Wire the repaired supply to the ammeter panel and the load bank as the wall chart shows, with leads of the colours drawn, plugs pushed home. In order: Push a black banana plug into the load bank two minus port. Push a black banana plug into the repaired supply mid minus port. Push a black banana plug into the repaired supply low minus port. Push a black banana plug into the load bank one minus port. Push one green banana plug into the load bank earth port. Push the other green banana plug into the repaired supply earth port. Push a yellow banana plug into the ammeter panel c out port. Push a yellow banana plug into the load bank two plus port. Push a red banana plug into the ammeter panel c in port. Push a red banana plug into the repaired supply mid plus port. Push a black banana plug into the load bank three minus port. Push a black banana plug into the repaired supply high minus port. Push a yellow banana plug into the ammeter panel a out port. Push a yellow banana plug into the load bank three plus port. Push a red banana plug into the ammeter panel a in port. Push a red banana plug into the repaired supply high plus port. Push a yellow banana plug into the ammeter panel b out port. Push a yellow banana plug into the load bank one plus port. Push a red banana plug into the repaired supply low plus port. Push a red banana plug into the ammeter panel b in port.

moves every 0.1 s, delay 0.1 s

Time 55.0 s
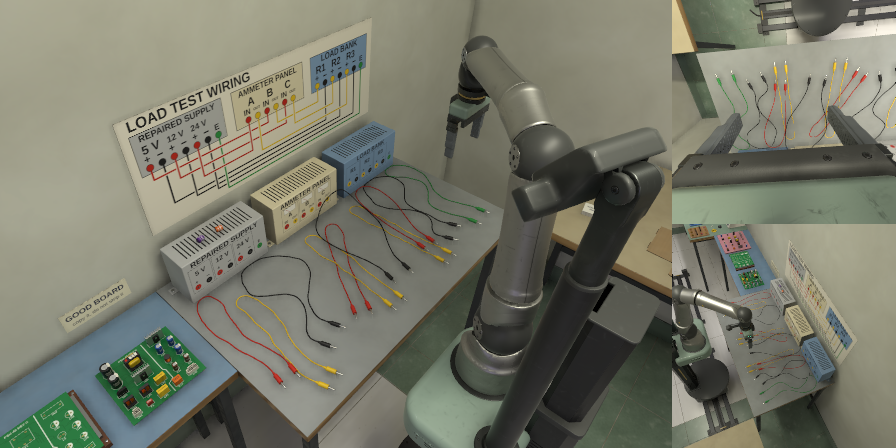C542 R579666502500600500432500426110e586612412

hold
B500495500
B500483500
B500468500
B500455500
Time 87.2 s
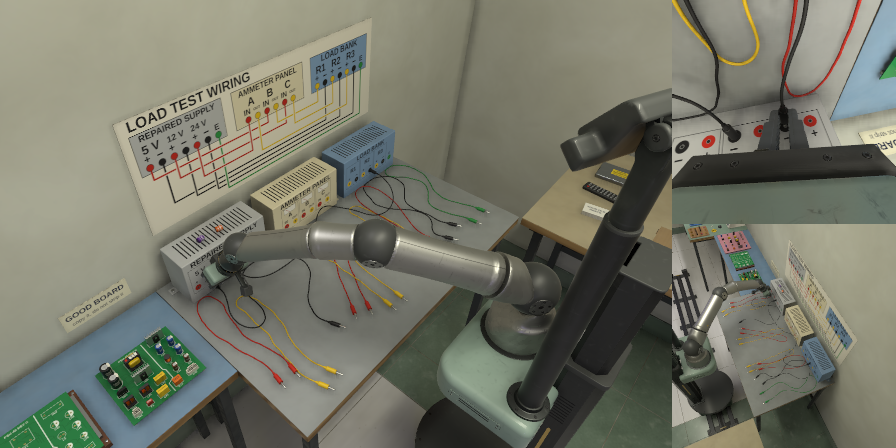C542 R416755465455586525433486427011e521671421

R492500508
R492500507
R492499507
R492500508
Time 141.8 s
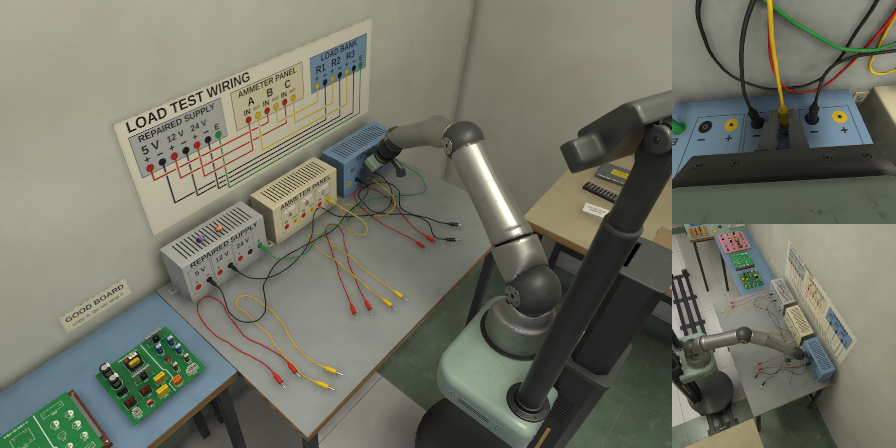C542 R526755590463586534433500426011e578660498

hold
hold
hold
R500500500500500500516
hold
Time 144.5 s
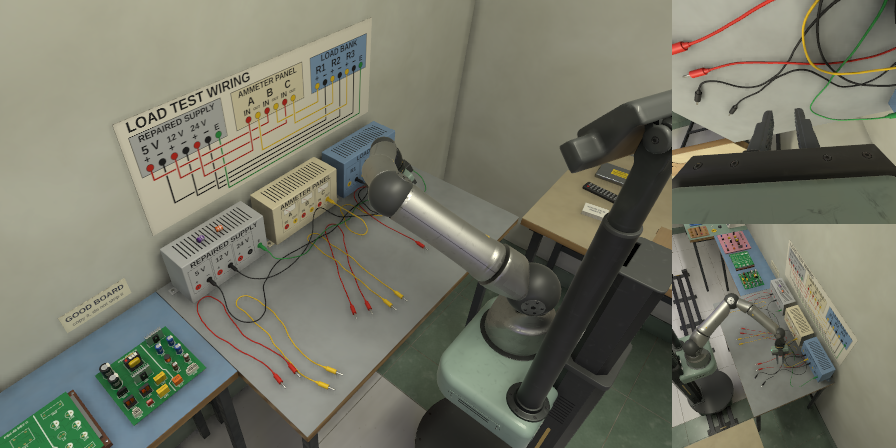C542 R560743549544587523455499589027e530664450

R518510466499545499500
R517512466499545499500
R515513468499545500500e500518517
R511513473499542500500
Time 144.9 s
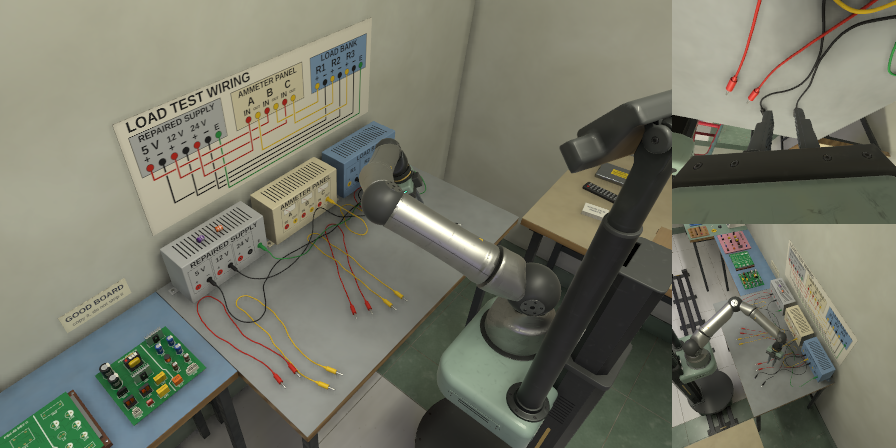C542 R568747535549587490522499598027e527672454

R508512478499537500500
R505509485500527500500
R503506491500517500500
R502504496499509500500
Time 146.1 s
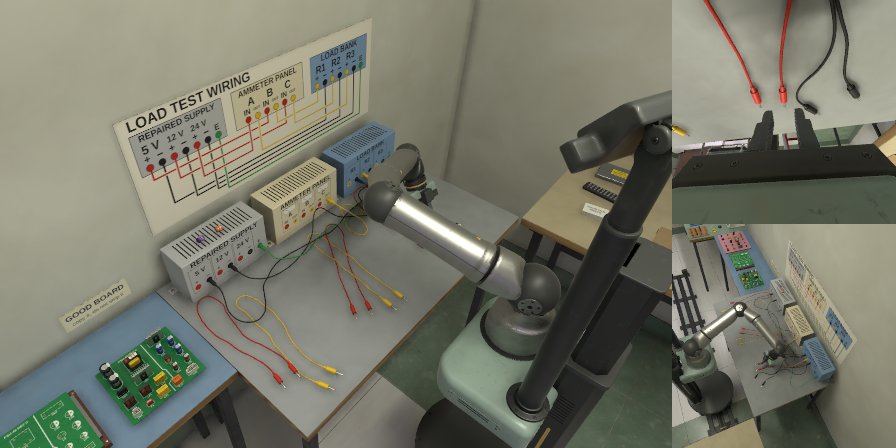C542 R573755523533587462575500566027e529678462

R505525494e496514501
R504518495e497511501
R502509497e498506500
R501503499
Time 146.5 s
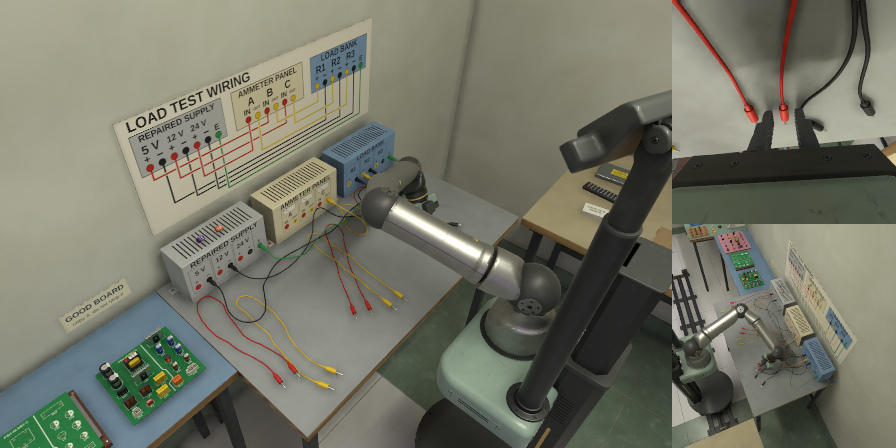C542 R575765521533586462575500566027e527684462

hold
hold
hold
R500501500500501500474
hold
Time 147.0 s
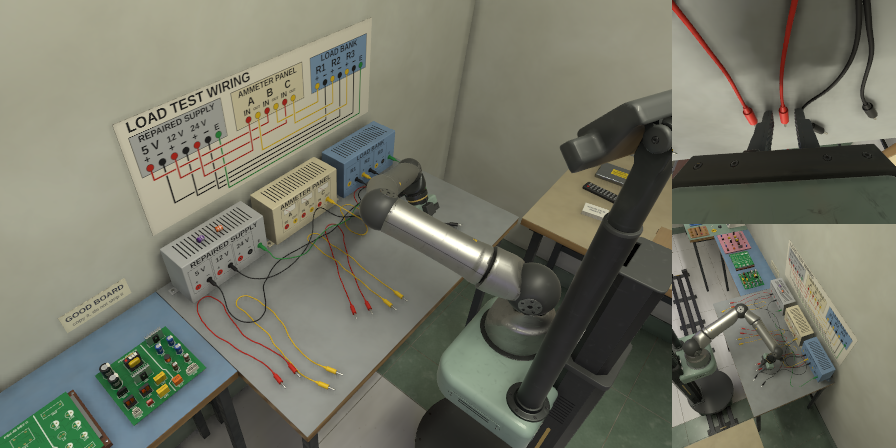C542 R575765521533587463575500566026e527684462

hold
hold
R500499500
R500496500
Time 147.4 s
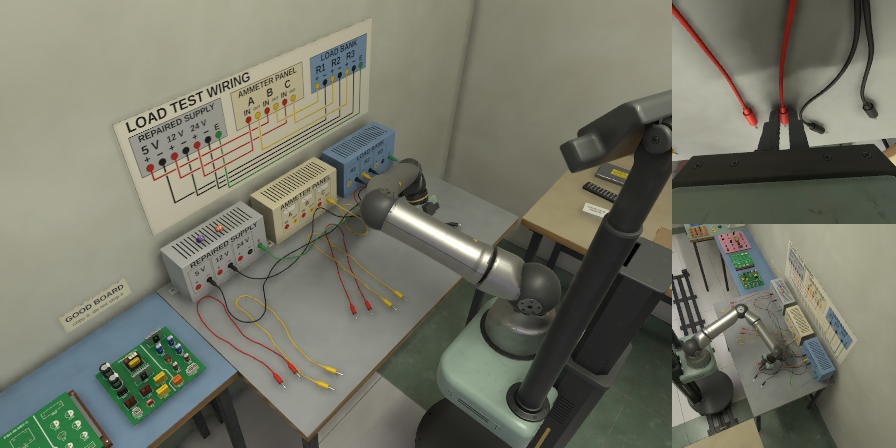C542 R575766521533586462575500566011e527684463

R499490500500497500500
R497483501500491500500
R494477501500484500500
R488473503500474500500
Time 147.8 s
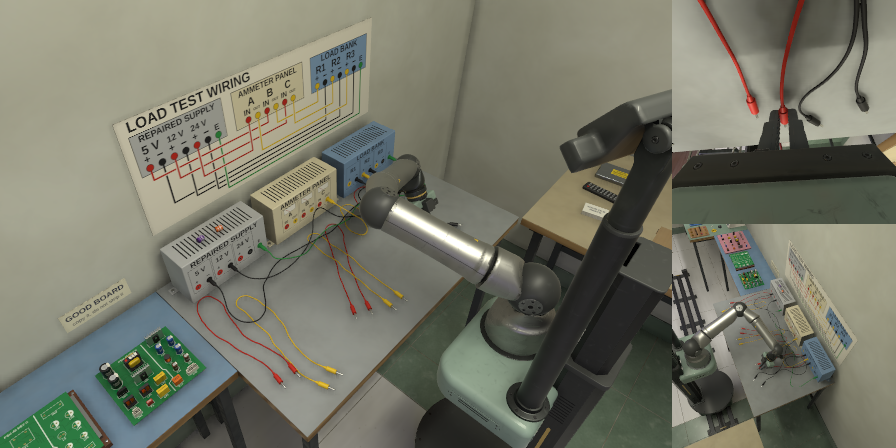C542 R574759521538587467566500575011e527679458

R481471505500465500500
R474474506500459500500e493481459
R469479507500457500500
R465484508500456499500
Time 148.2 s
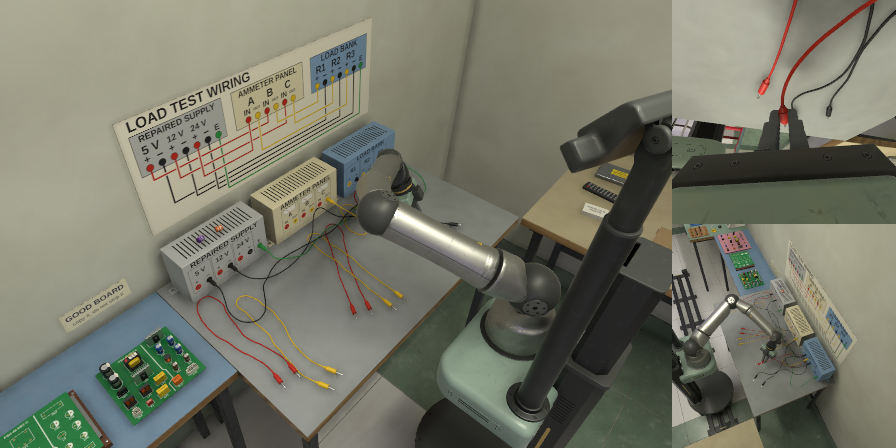C542 R562747523549587494511500599011e524670441

R462487510500456499500
R460491511500457500500
R459494511500457501500
R458496512500456501500
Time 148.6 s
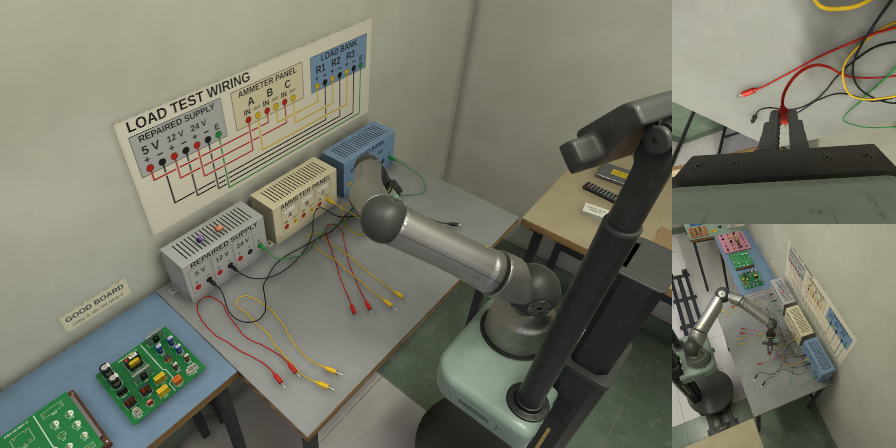C542 R545743528542587526447501585011e527660428

R456499512501456500500
R456502513501456500500
R456504513500456500500
R458506513499457501500
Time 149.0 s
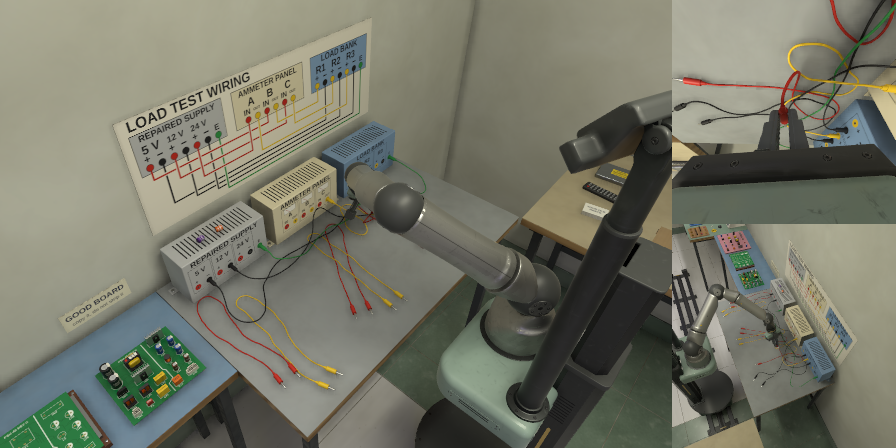C542 R528743532521586546408501540011e532652426

R458507513499457501500
R459509514500457501500
R461511514500458501500
R464512514499460501500e536492560
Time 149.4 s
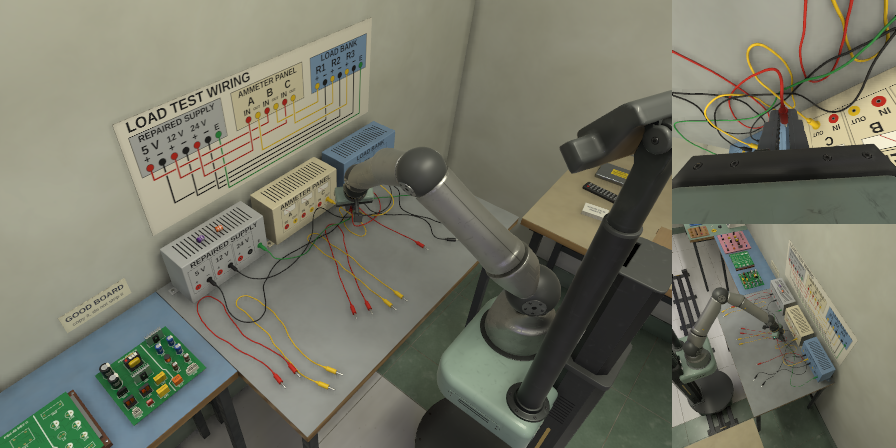C542 R509747538488587549403501475011e544642441

R467512514499463501500e534502560
R473512513499471501500
R481512512499479501500
R488510508499488501500
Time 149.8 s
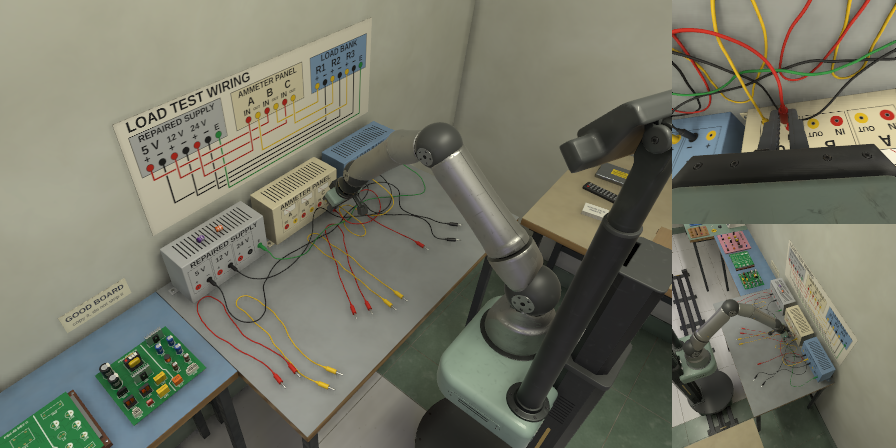C542 R494753544465587536430501429011e558643469

R495507506
R498503503500499501500
hold
hold
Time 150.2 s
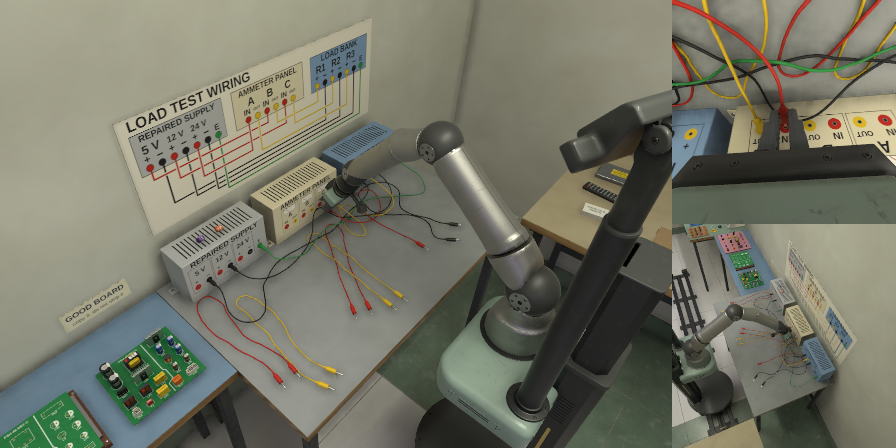C542 R493754546463586534433500426011e559645473

hold
R499501501
R498501502
R496501504
R495500504
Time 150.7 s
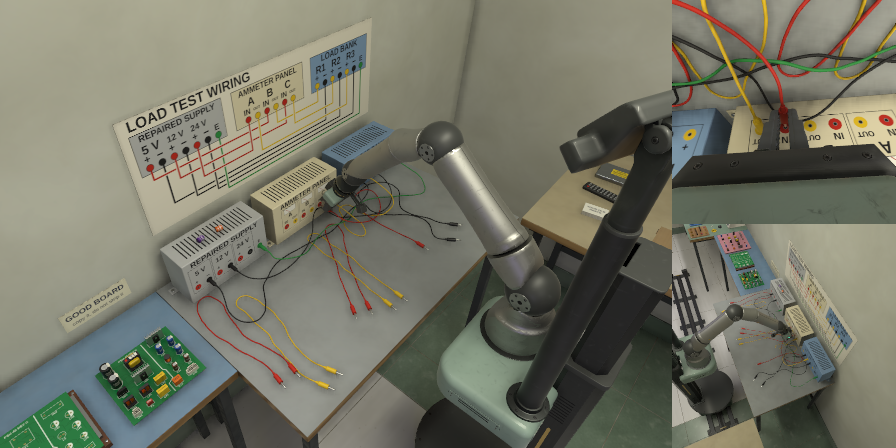C542 R492755546463587534433500426011e558646473

R497499503
hold
hold
R497500503
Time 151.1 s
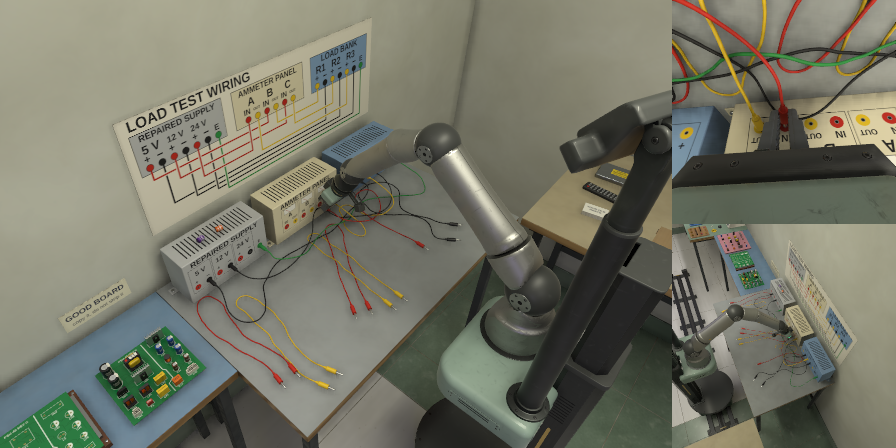C542 R491755547463587533433500426011e558647473

R494500506
R492500507
R492500508
R492500508
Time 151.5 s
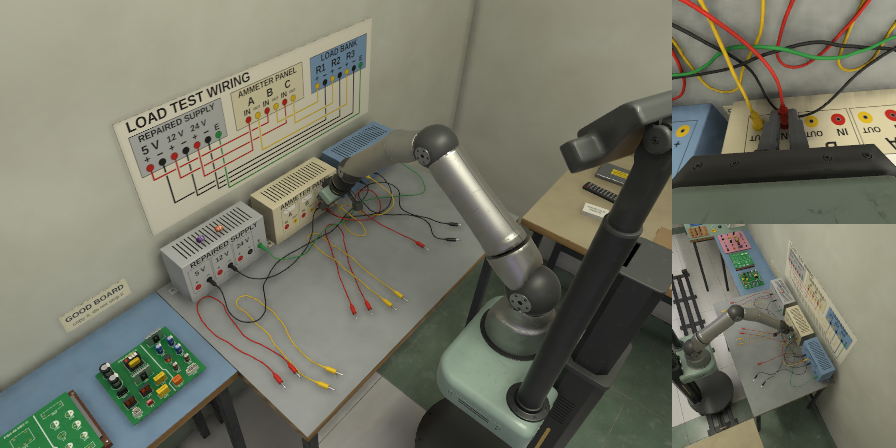C542 R490755548464587533433500426011e556649474

R492500508
R494500505502501502500
R498500502
R499500501
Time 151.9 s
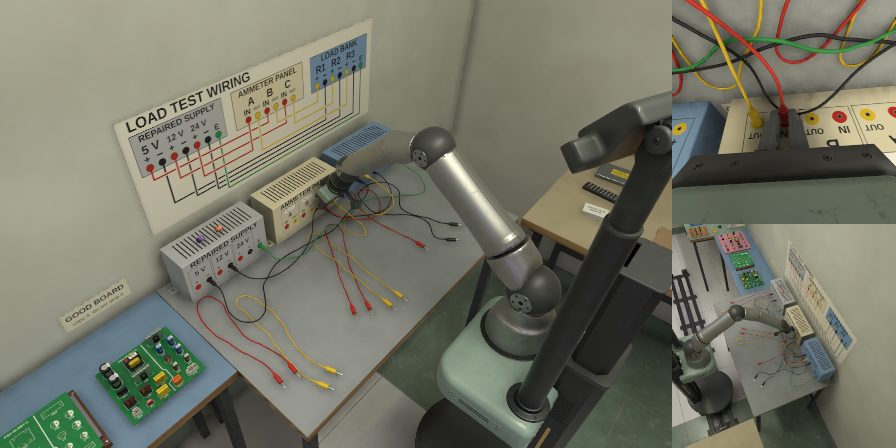C542 R488755549464587533432500426011e555649474

hold
hold
R499500501500500500516
hold
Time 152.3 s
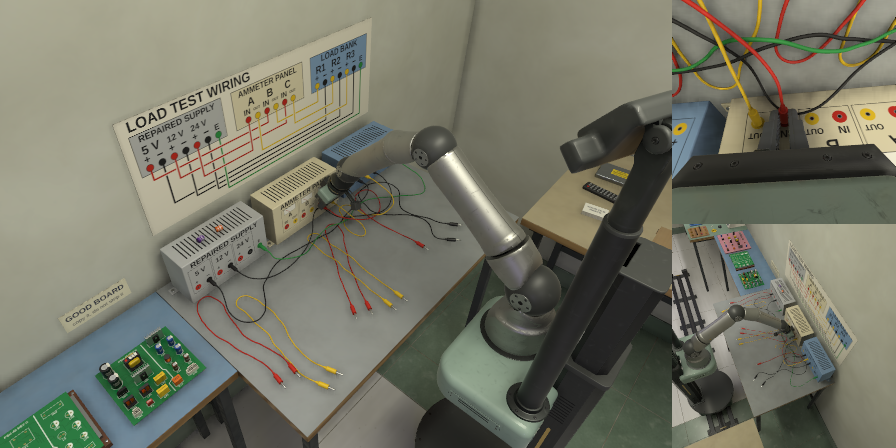C542 R488755549463587534432500426011e556649474

hold
hold
R501499500
R502496498
R506492495
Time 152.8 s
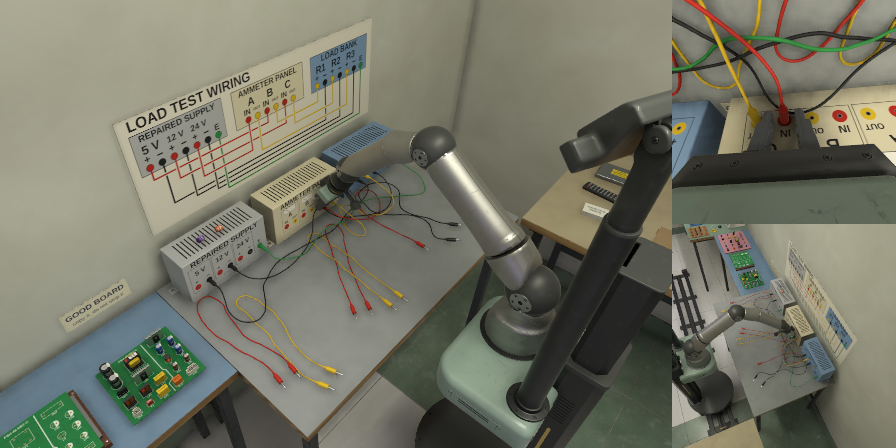C542 R488754550463587534432500426027e556649473

R509488493500501500500
R514485492500507500500
R521483490500514500500
R527484488500523500500
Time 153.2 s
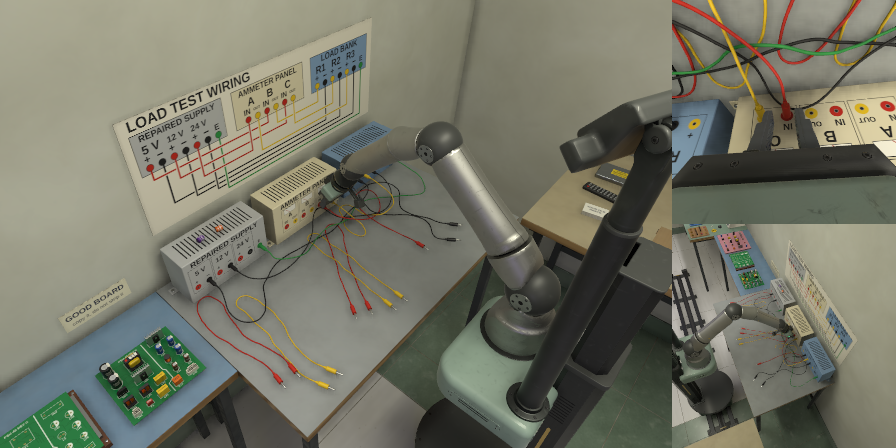C542 R494749546466586537427500432027e557642466

R532487489500534499500
R534489489500541499500
R535491489500544500500
R538494489500545500500
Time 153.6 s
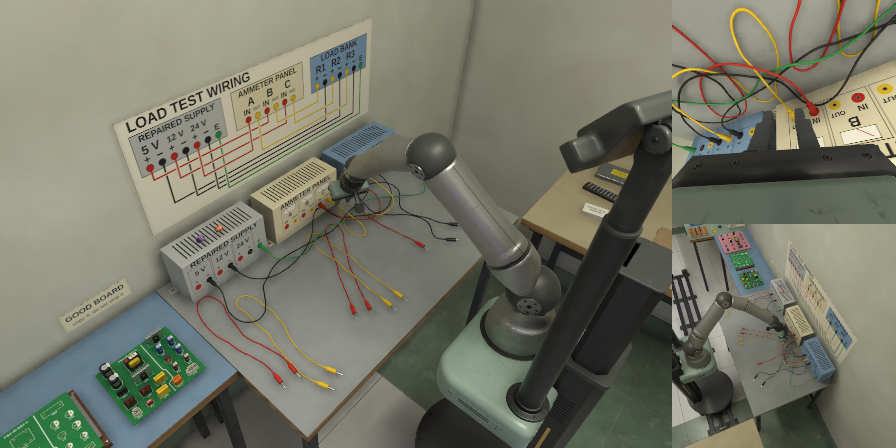C542 R508743542488587548403499478027e544642443

R537495487501545499500
R538497486501545498500e465536468
R538500486500545499500e470537481
R537503485500545499500e477534493
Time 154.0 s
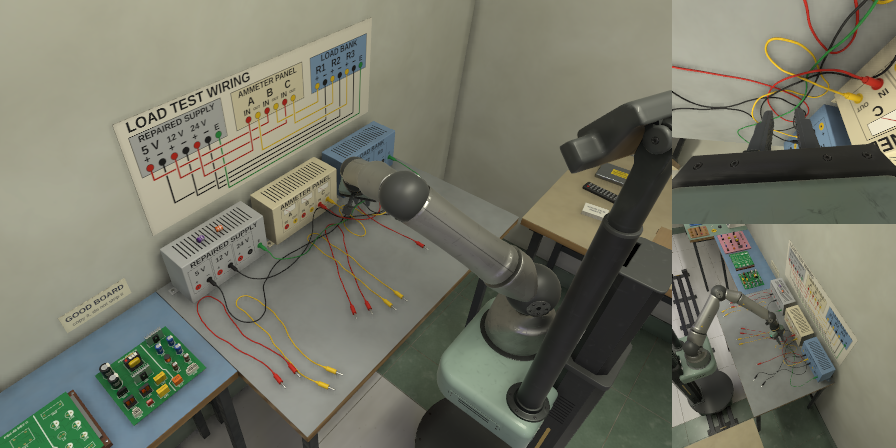C542 R523741537518587547407500537027e533651430

R537504484500545499500e483530503
R536505484500545499500e486528511
R536507484500545499500
R534509484500545500500
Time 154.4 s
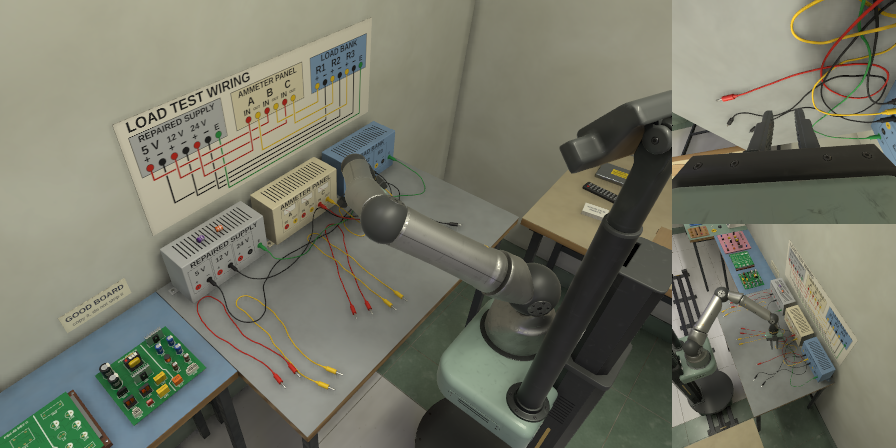C542 R541743529545587521459499591027e524666432

R533510483499545500500
R531511484499545500500
R528512484500544500500e501516530
R524513485500541500500e503514528
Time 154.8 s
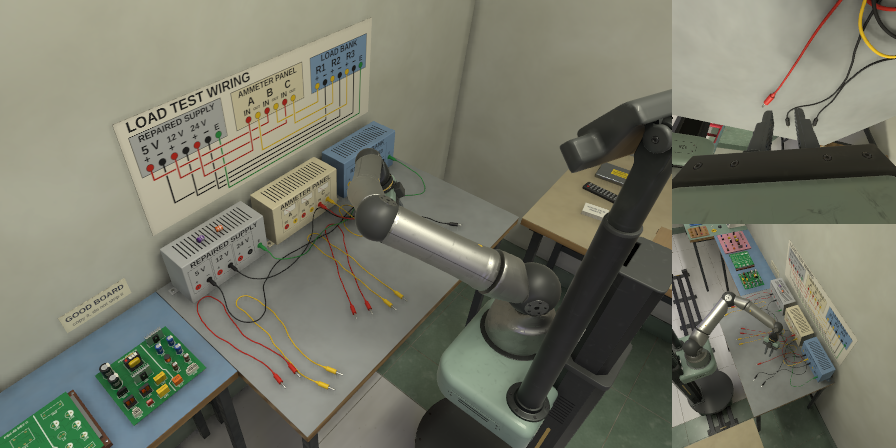C542 R554747523549587491519500598027e524672441

R518512488499537500500e505512527
R513509492499529500500
R508507495500519500500
R504504497500510500500
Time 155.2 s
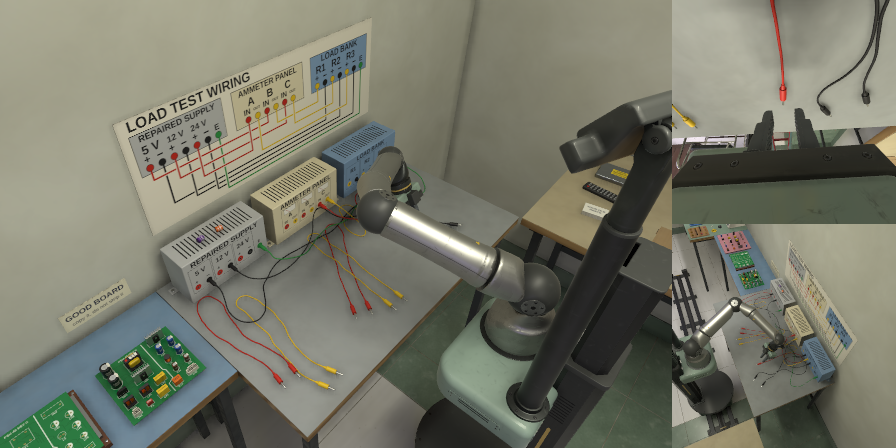C542 R563752518536587465570500571027e525677453

hold
hold
R500500500500500500500
hold
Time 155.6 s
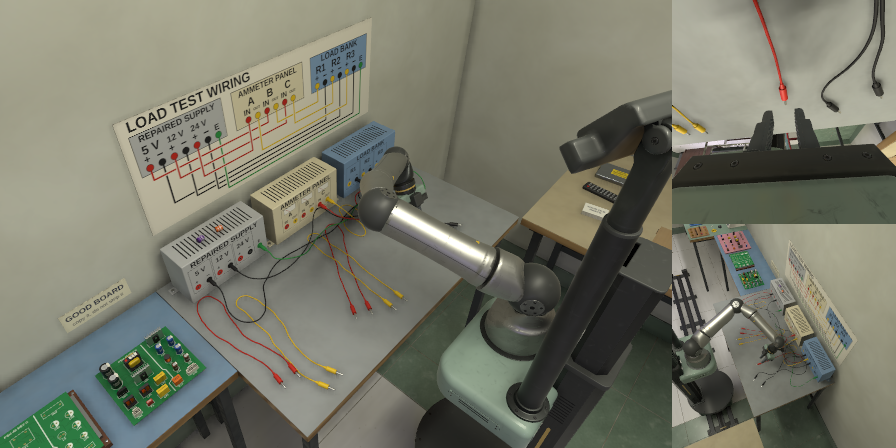C542 R564753517533587463575500567027e526677454

R500503499500499500500
R501508498500497500500
R503516497500497500500
R505526495500497500500
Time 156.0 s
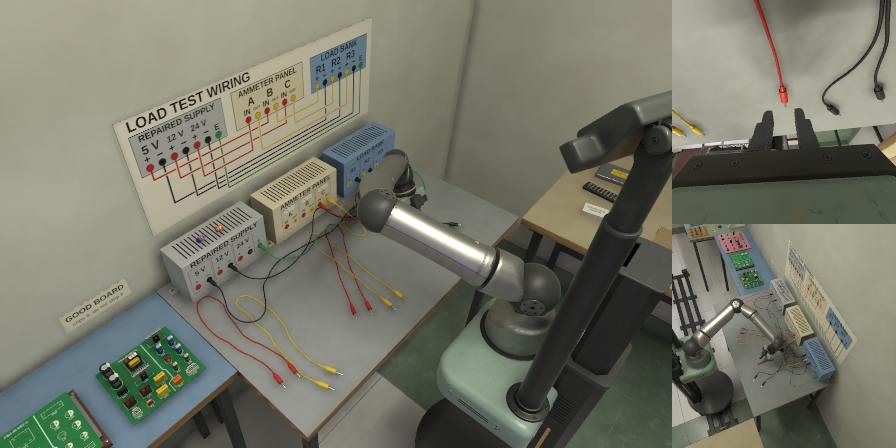C542 R564755517534587463573500568027e525678454

R505527495500497500500
R503520496
R502511497
hold
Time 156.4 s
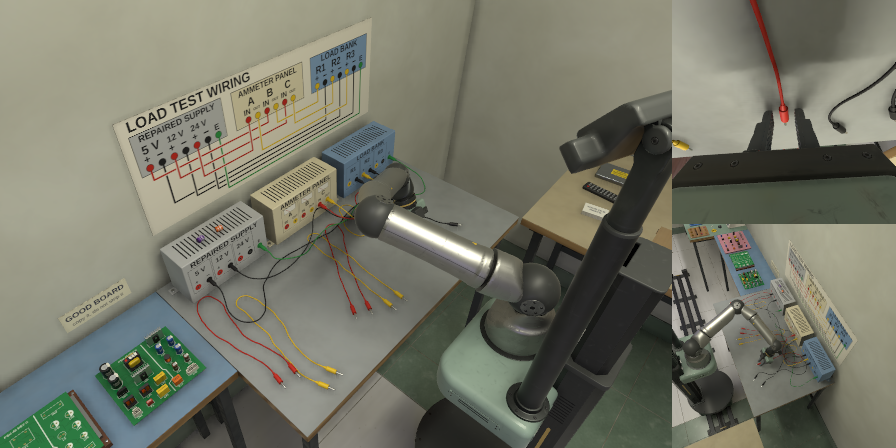C542 R566765515535586464571500571027e524682454

R500501500
hold
hold
R500500500500500500474
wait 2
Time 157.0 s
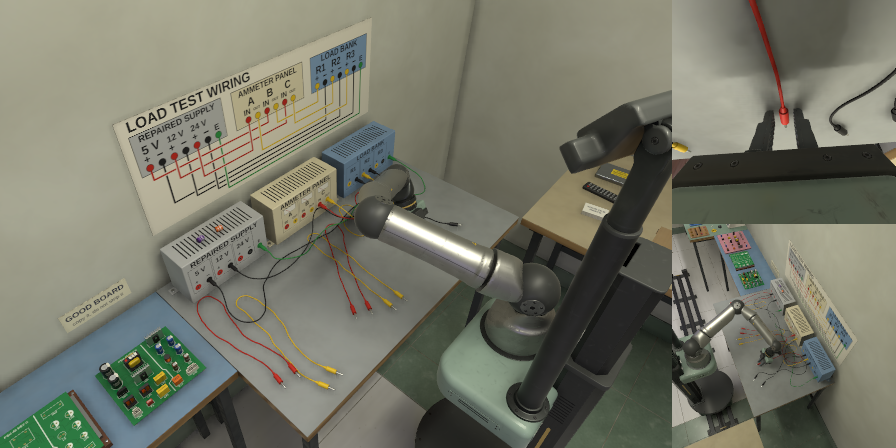C542 R566766515535587464571500571011e524683454

hold
R500497500
R499492499
R494485496500497500500e497494489
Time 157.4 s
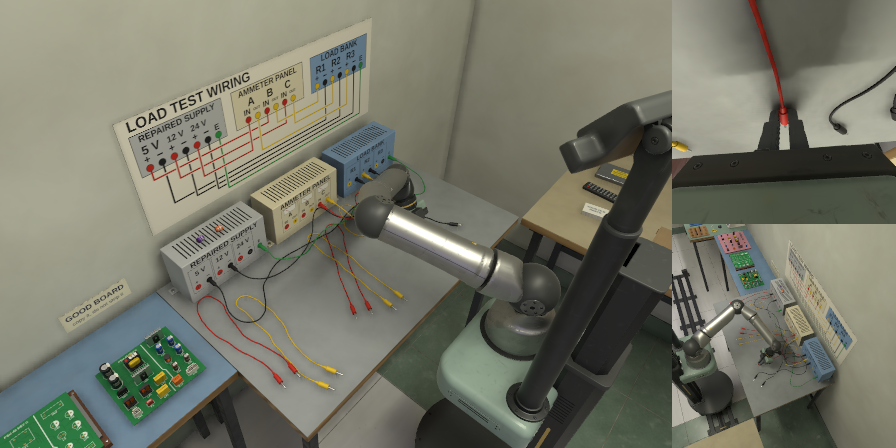C542 R566764514535587465571500571011e524682453

R487477493500491500500
R476473488500483500500
R465474482500475500500
R457477478500468499500
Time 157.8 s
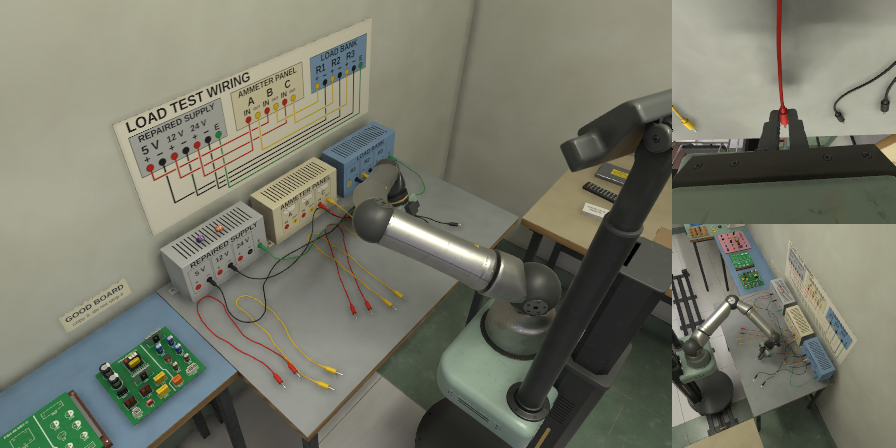C542 R556753509543587475551500586011e522674438

R452481476500463499500e498486439
R449484476500461500500e502488441
R447487477500461500500e506488446
R445490478500461500500e509489452
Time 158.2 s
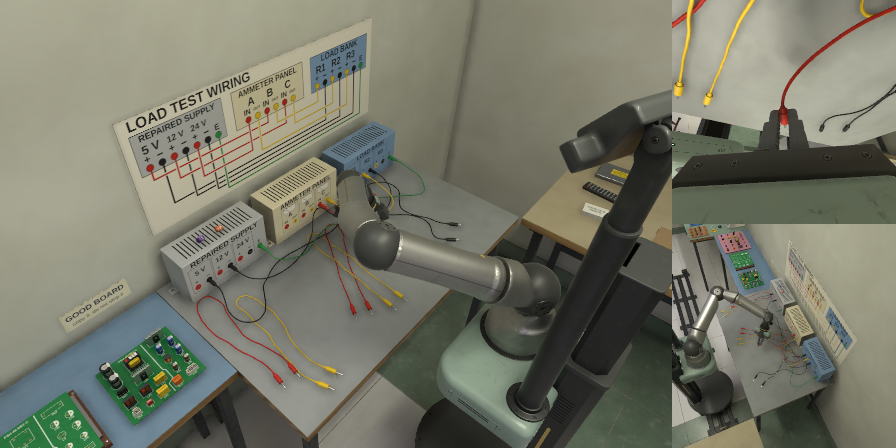C542 R536747499550587499502500600011e522670418

R444493478500461500500e510491458
R443494478500461500500e511492463
R441495479500461500500e512492469
R440497479500461500500e511493475
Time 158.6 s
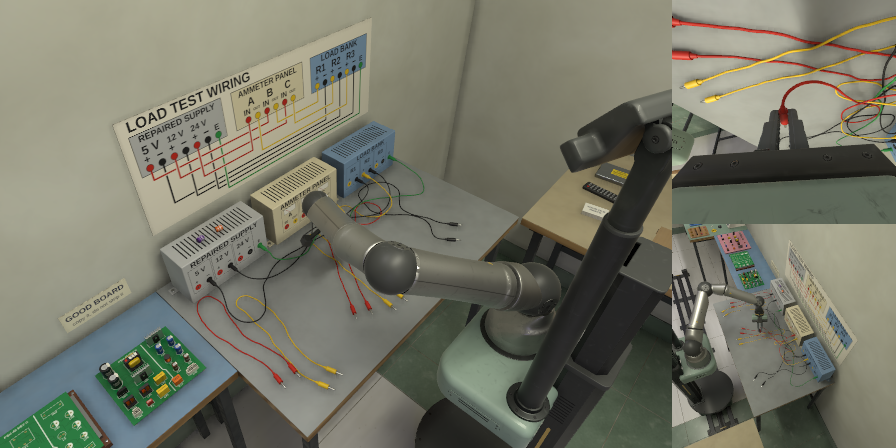C542 R508743488540586531438500579011e528665396

R440499480499461500500e510494481
R439500480499461501500e508494487
R438501480500461501500
R437502481500461501500
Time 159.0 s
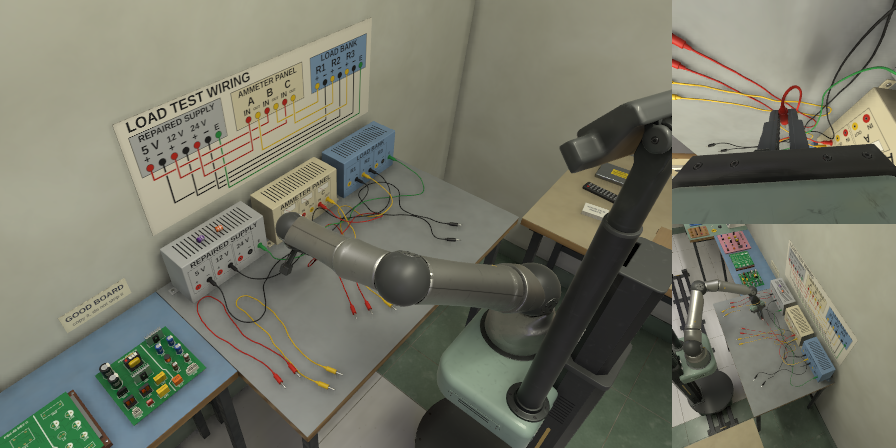C542 R484743480519587546407501537011e531663390

R436504482500460501500
R436506484500461501500
R436508486500461501500
R436511489499462500500
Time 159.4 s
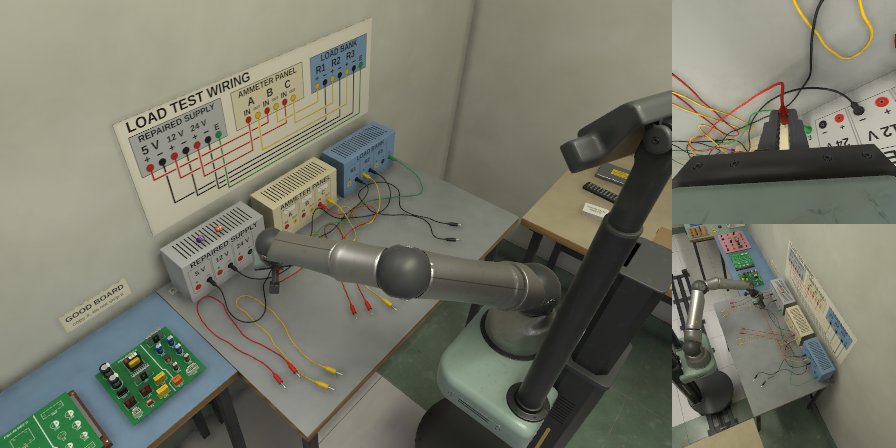C542 R456745471489586549403501477011e531661392

R438513492499464501500
R446515498499469501500
R457515504499477501500
R470514507499486501500
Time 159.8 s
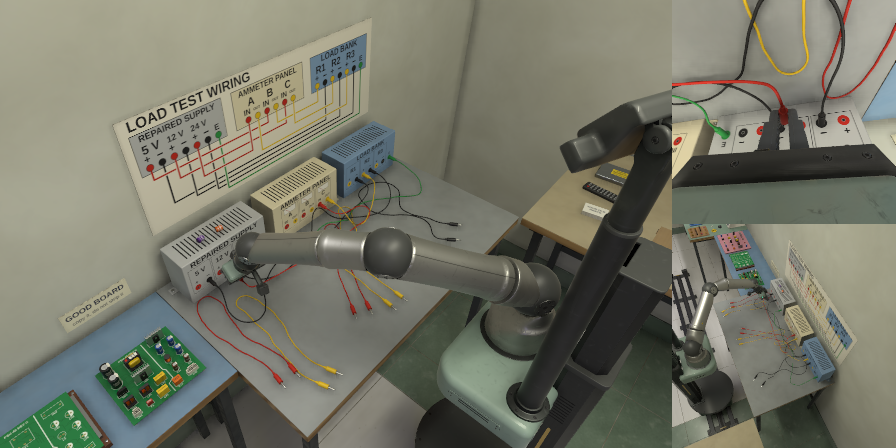C542 R431751468467587537426501433011e526664407

R483511508500494501500
R493508506
hold
hold
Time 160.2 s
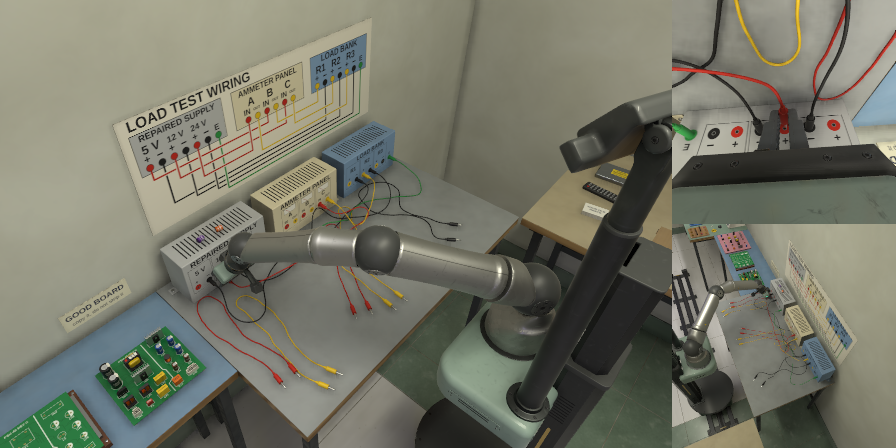C542 R424755470463586534433500426011e522670415

hold
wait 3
R499500502
R497500504499500499500
R496501505
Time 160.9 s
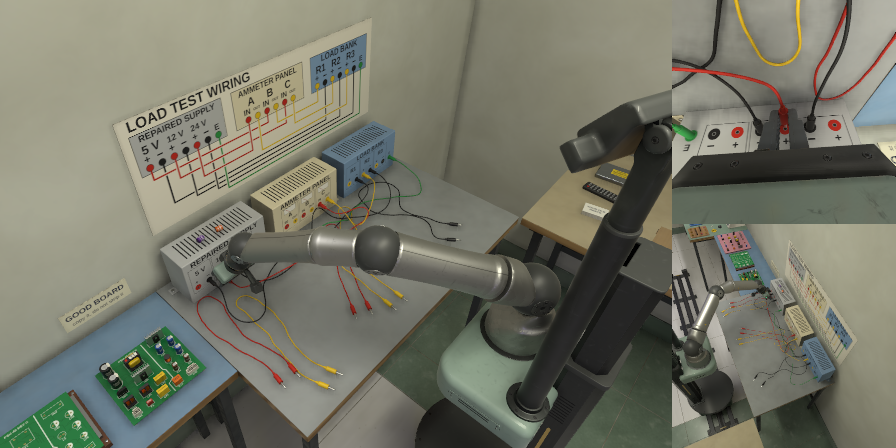C542 R424755470463586534432500426011e522671415

R496501505500500500500
R497500502
hold
hold
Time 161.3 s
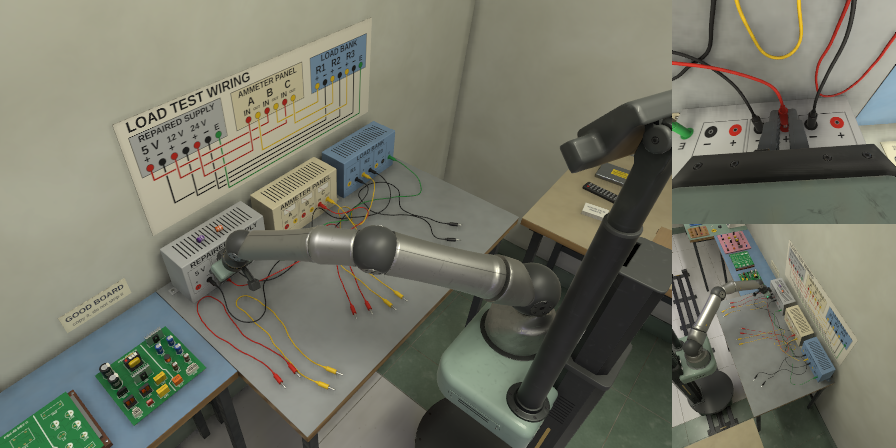C542 R422755472464587533432500426011e521673418

hold
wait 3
R497500503
R494500506
R492500508
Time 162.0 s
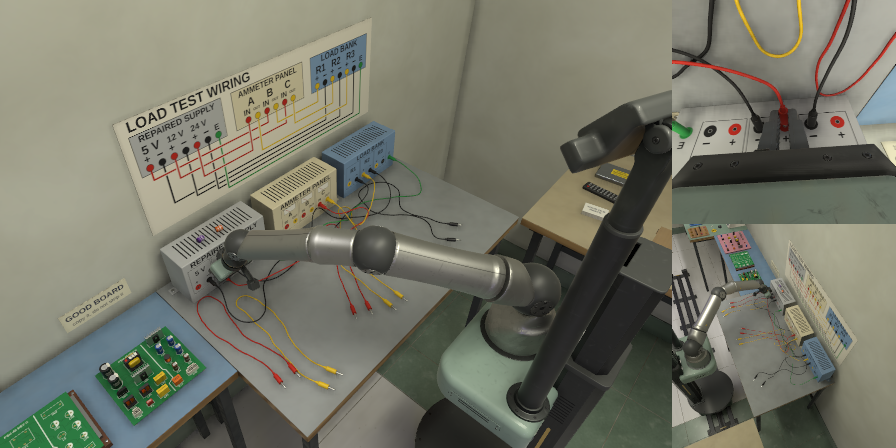C542 R421755473464587533432500426011e520674419

R492500508
R492500507
R492500507
R497500503
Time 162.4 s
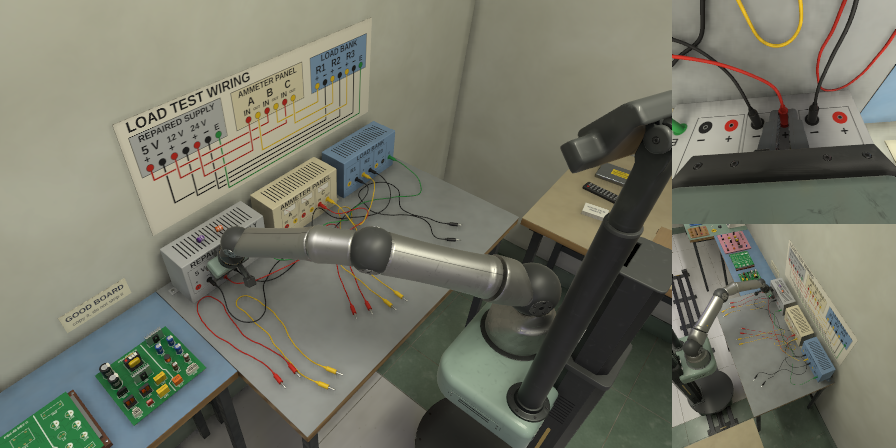C542 R420755474465588533432501426011e519677421

R498500502
hold
hold
R500500500500500500500
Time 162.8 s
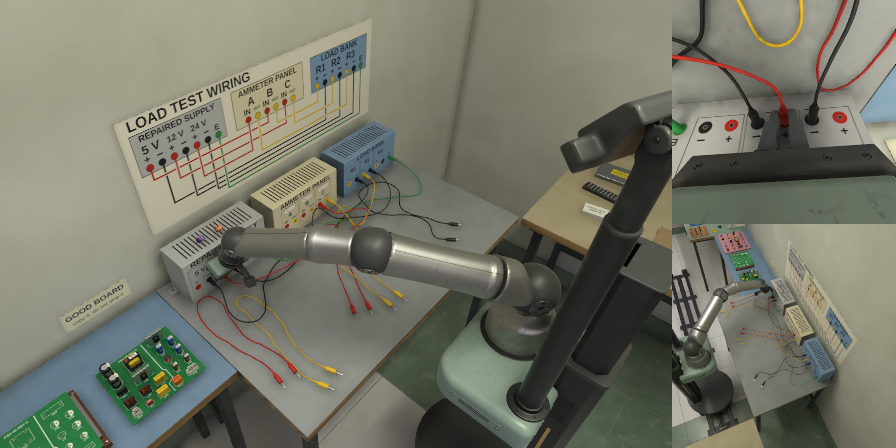C542 R420755474464587533432500426011e520676421

hold
hold
hold
R500500500500500500516
hold
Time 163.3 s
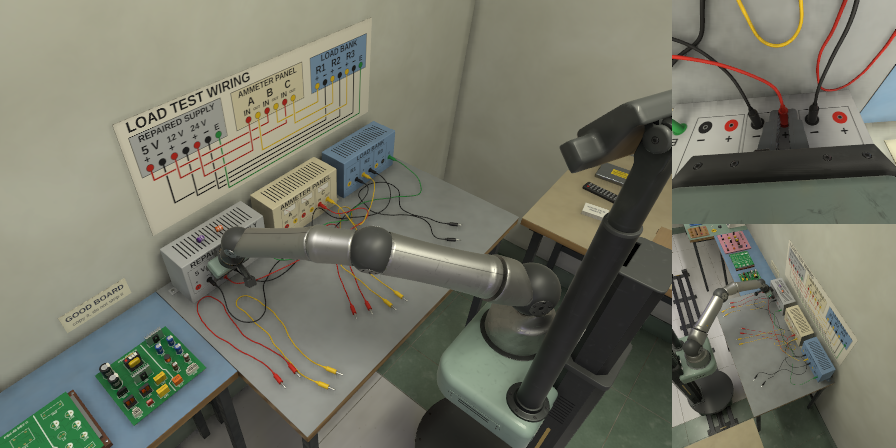C542 R420755474464587533432500426026e520676421

hold
R502497499
R506492498500500501500
R515486499
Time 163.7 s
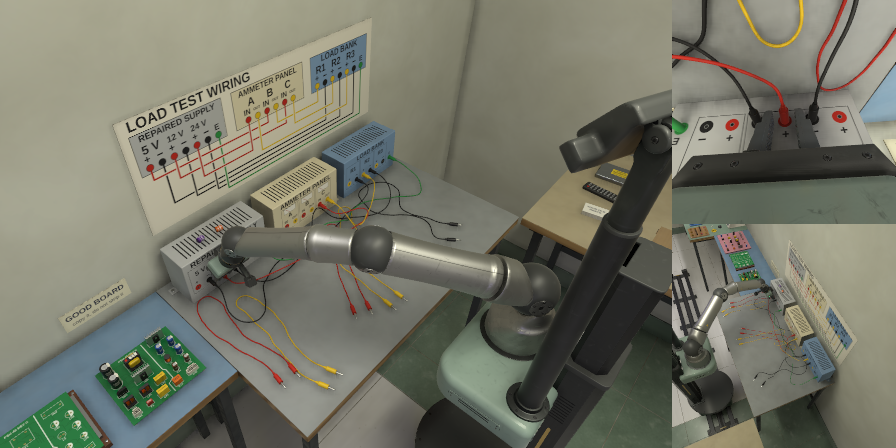C542 R420754474464587533432500426027e520675420

R525483502
R538482507501503500500
R549484513500507500500
R556487517500512499500
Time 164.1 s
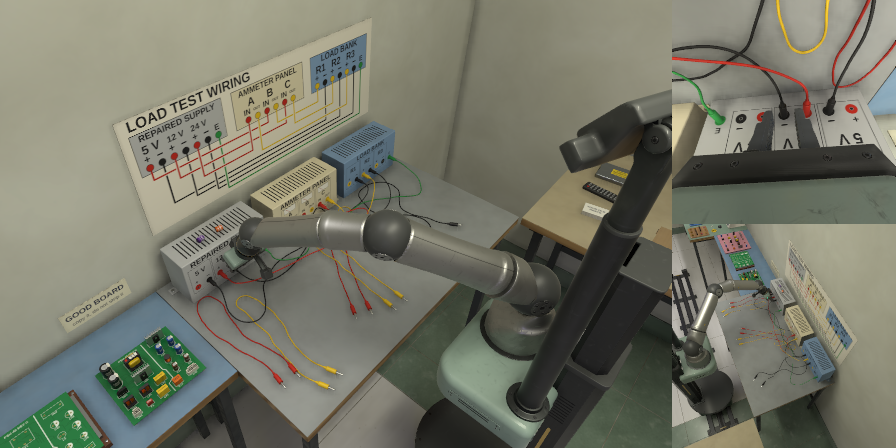C542 R434747476464587535430500428027e526662417

R559490522500518499500
R560493522500524500500
R560495524500527500500
R560496524500528499500
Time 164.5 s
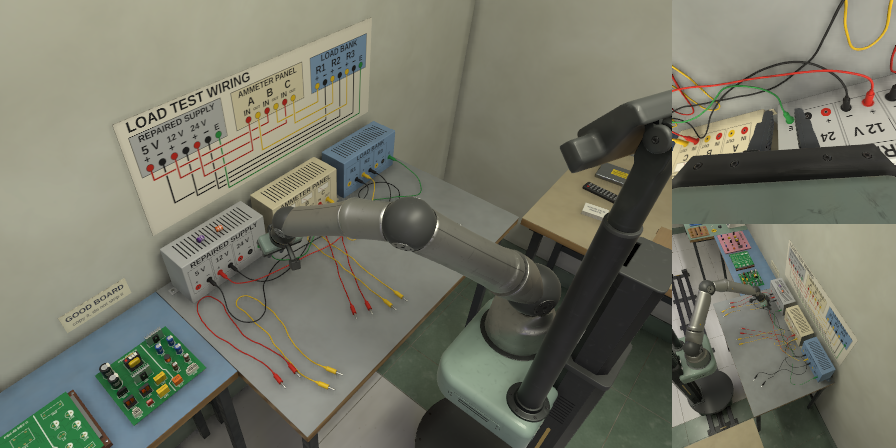C542 R463742487478587545410499457027e536648409

R561497525500529499500e502502483
R561498525500529499500
R561499524500529499500
R561500525500529499500
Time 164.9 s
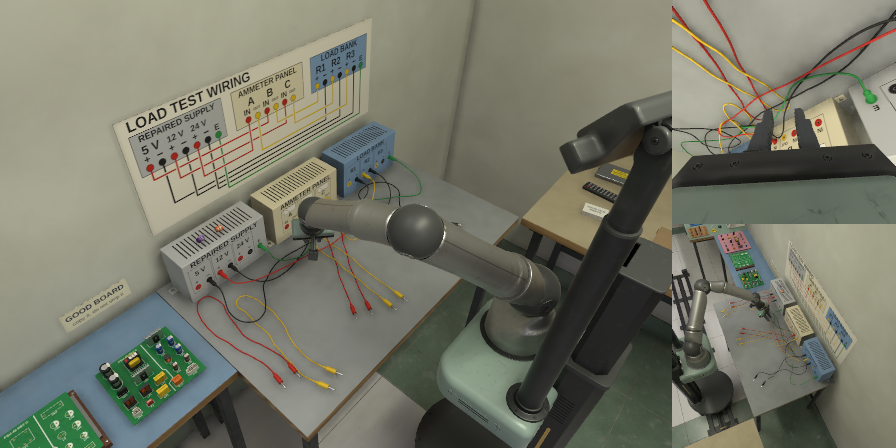C542 R490741499499587549400499499027e537648404

R560501524501528499500
R560502524501528499500
R559502523500528500500
R559503524500528500500
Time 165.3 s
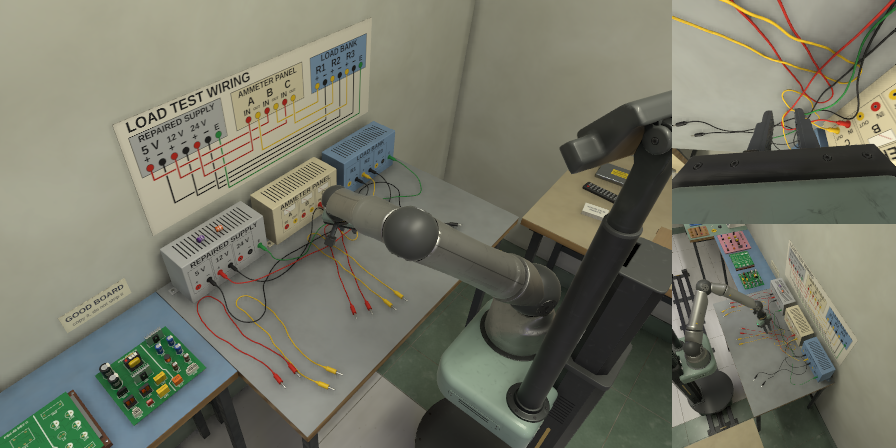C542 R516742510520587545409500541027e534650408

R559504523500528499500
R559504522500528499500e488514524
R559504522500527500500e489514529
R558505522500527500500
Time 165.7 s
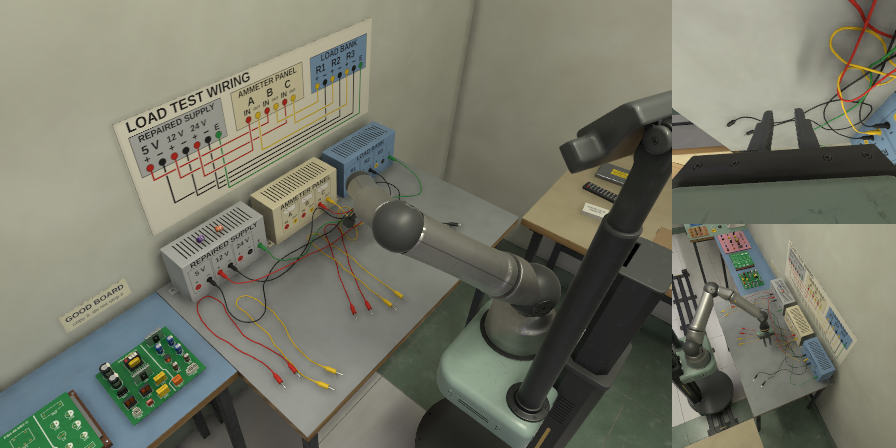C542 R539744519536587535430500571027e531654415

R558506522500528499500
R557508522500528499500
R557509521500527500500
R555509520500527500500
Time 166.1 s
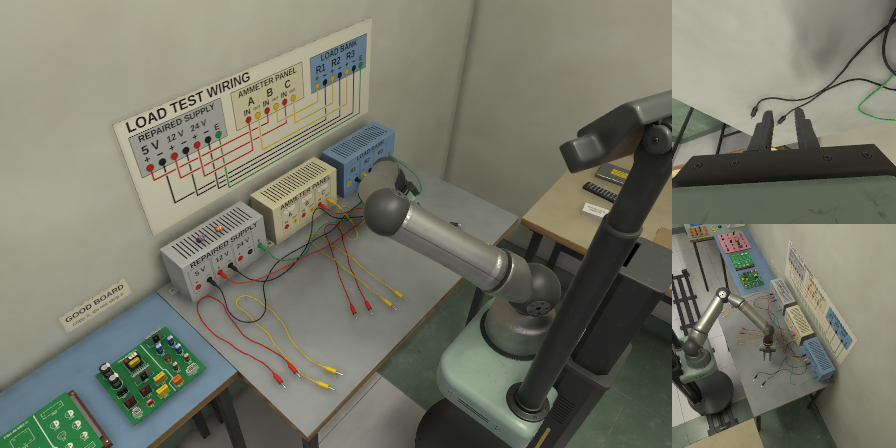C542 R565747529547587517466500594027e527661433

R553509519500527500500
R546510516500525500500
R537510512500522500500
R525507508500516500500
